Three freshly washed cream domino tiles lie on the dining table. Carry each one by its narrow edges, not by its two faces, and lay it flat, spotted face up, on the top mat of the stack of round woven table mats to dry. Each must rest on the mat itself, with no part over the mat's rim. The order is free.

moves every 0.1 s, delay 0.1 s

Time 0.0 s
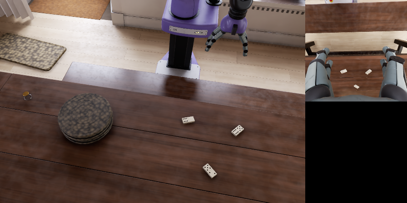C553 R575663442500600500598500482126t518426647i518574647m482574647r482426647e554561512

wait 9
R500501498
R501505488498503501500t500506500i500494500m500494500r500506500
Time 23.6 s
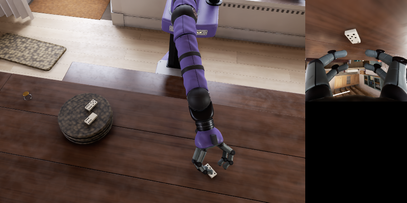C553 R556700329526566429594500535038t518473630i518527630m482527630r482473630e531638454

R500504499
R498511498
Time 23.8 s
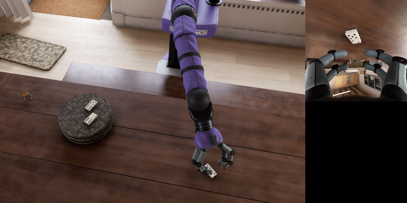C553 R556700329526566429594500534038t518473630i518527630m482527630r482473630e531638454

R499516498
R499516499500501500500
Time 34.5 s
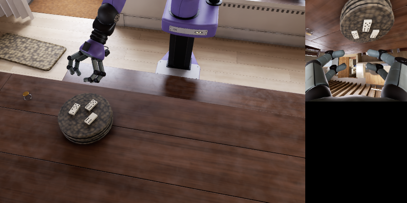C553 R436667403458565437583500445049t518468631i518532631m482532631r482468631e502578498

R500500500
hold
R501500500
hold
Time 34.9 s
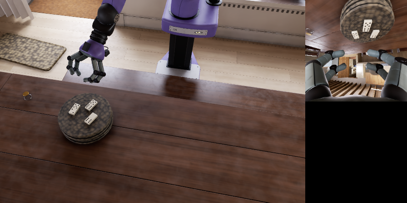C553 R436668403458565437583500445049t518468631i518532631m482532631r482468631e501579498

hold
hold
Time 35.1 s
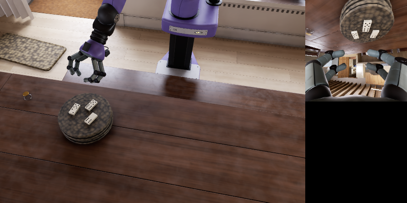C553 R437668403458565437583500445049t518468631i518532631m482532631r482468631e502578498

hold
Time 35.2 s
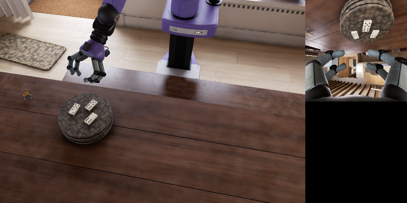C553 R437668403458565437583500445049t518468631i518532631m482532631r482468631e502578498

hold
hold
hold
hold
hold
hold
R500499501
hold
R501499499
hold
hold
R500500500
hold
hold
hold
hold
hold
hold
hold
hold
R499500501
hold
hold
hold
hold
hold
hold
hold
hold
hold
hold
R499500501
hold
hold
R500499500
hold
hold
R502500500
hold
hold
hold
R500499500
hold
hold
R500500500
hold
hold
hold
hold
hold
hold
R500499501
hold
R500500499
R501500499
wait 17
R499499502
hold
hold
R499500500
hold
R499500500
hold
hold
hold
hold
hold
hold
hold
hold
hold
hold
hold
hold
hold
hold
hold
R503500499
R503499499
hold
hold
hold
hold
hold
hold
hold
hold
hold
hold
hold
hold
R498500502
hold
hold
hold
hold
hold
hold
R500499500
hold
hold
hold
hold
hold
hold
R501500500
hold
R501500499
hold
hold
hold
hold
R500499501
hold
R499500501
hold
hold
hold
R501499501
done
